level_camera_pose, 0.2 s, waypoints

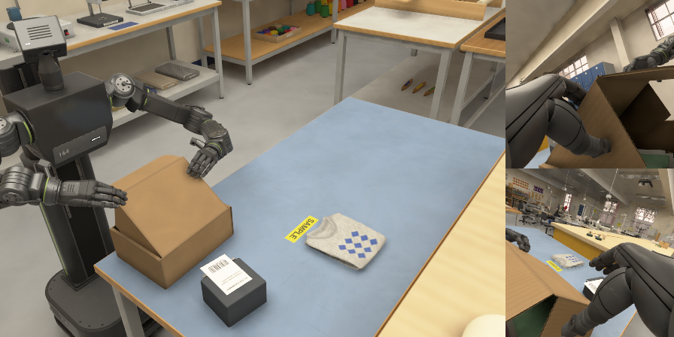R -379 641 867, 48 78 40, 88 -43 -21, 81, tips 12 -10 103, 17 86 105, 3 89 106, -11 90 102, -24 88 86. L -210 711 1067, -48 46 -75, -19 78 60, 54, tips 12 -6 105, 18 -74 105, 4 -72 105, -11 -68 102, -23 -69 92. Base. Camera 882, -2 55 84, 100 4 0
R405660467548578540588457479081t500500500i500500500m500500500r500500500l500500500 L448678517452546425481578560054t500500500i500500500m500500500r500500500l500500500 B500500500

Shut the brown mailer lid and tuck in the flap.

R406658468539586533591470473081i500503498 L448678517452546425481578560053t500499500i500501500m500501500r500501500
